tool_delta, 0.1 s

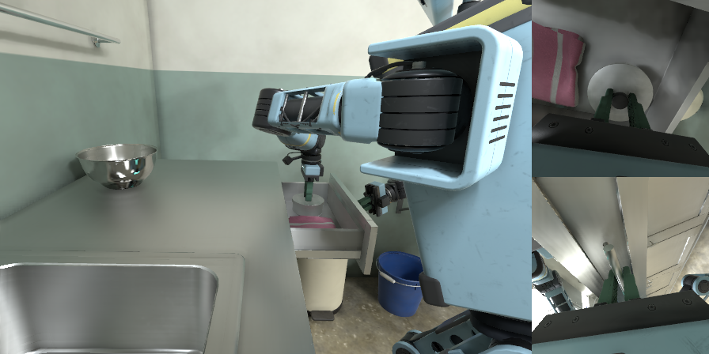R 315 400 878, -87 24 -43, 26 96 0, 12. L 159 377 931, 0 100 -1, 0 1 100, 26. Base. Camera 1205, 1 32 95, 100 -3 0

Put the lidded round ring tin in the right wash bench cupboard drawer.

R498499502500500500488 L499499504500500500474 B500500500
